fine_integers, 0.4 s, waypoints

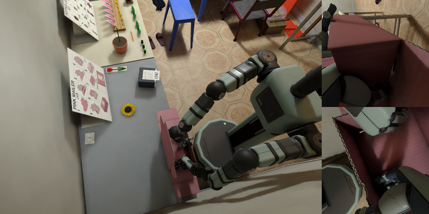R 466 11 43, -83 -8 -56, 51 30 -80, 51, tips 13 9 106, 16 72 107, 4 74 106, -10 75 103. L 565 131 20, 67 5 -74, -2 100 4, 0, tips 13 -30 104, 18 -41 105, 3 -42 104, -11 -39 101. Base. Camera 743 226 1161, -14 -39 -91, -97 24 4
46641,1075,4343,-13092,-18677,7928,5088,1307,926,10628,1580,7163,10710,353,7385,10595,-1044,7464,10295,56503,13086,1990,-73,24055,607,0,1280,-3015,10430,1809,-4098,10503,314,-4169,10446,-1061,-3942,10139,0,0,0

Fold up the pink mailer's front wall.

46253,1173,4143,-12943,-18589,8030,8060,1260,-745,10408,1788,8762,10437,325,9066,10420,-1071,9042,10116,56308,13133,1408,-116,23989,603,0,1634,-4506,9966,1696,-3510,10288,322,-4103,10412,-928,-3585,9990,34,-1,-1
